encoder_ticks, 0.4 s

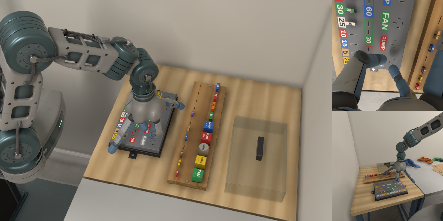R joints 43 -83 13 118 -1 45 79, 447 116 870, 3 5 -100, 79 -62 0, 13, tips 0 -16 158, 124 0 138, 0 16 157, -124 0 138. Torso joints 534. Base. Camera 675 -619 1833, -15 64 -75, 97 24 1
2536,1108,2199,3389,2033,2565,2946,13,0,-16,158,124,0,138,0,16,157,-124,0,138,534,0,0,2048

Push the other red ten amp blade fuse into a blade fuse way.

2581,1225,2294,3257,2068,2602,3222,13,0,-17,157,125,0,138,0,16,158,-124,0,138,535,0,0,2048
